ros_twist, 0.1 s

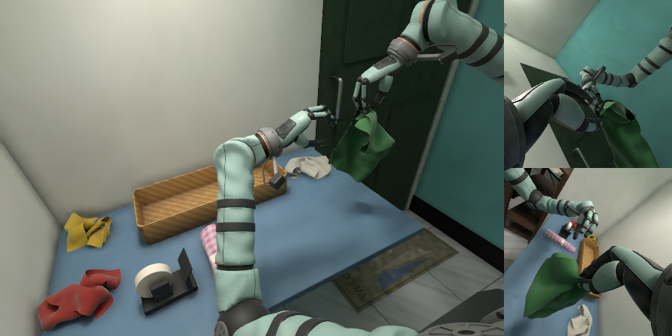R 520 -65 1122, 3 8 -100, 34 94 8, 0, tips 12 30 105, 17 41 105, 4 42 105. L 500 64 1109, 0 -89 -45, 0 45 -89, 33, tips 13 -17 104, 18 -62 105, 3 -62 105. Base. Camera 98 397 1370, 77 -30 -56, -42 -91 -8

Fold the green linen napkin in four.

right_twist: {linear: {x: 0.000, y: 0.000, z: 0.000}, angular: {x: 0.00, y: 0.00, z: 0.00}}
right_gripper: {position: 0.000}
right_thumb: {thumb_x: 0.000, thumb_y: 0.000, thumb_z: 0.000}
right_index: {index_x: 0.000, index_y: 0.000, index_z: 0.000}
right_middle: {middle_x: 0.000, middle_y: 0.000, middle_z: 0.000}
left_twist: {linear: {x: -0.011, y: -0.056, z: 0.008}, angular: {x: -0.39, y: 0.02, z: 0.00}}
left_gripper: {position: 0.028}
left_thumb: {thumb_x: 0.000, thumb_y: 0.000, thumb_z: 0.000}
left_index: {index_x: 0.000, index_y: 0.000, index_z: 0.000}
left_middle: {middle_x: 0.000, middle_y: 0.000, middle_z: 0.000}
cmd_vel: {linear: {x: 0.000, y: 0.000}, angular: {z: 0.00}}
